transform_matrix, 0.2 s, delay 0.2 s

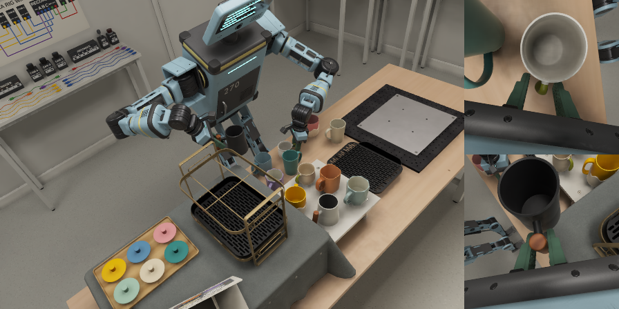R 402 -345 353, 24 51 -83, 91 -42 0, 18. L 409 47 43, -8 -16 -98, -87 50 -1, 38. Base. Camera 1270 -823 1237, -62 37 -69, 63 76 -16
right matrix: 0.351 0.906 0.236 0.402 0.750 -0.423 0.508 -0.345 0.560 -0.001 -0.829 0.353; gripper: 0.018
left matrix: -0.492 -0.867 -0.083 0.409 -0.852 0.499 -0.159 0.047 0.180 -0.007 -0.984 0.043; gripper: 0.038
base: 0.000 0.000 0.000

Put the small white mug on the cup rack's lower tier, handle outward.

right matrix: 0.352 0.905 0.239 0.402 0.749 -0.426 0.507 -0.344 0.561 0.000 -0.828 0.354; gripper: 0.000
left matrix: -0.433 -0.868 -0.245 0.410 -0.750 0.497 -0.436 0.048 0.500 -0.005 -0.866 0.045
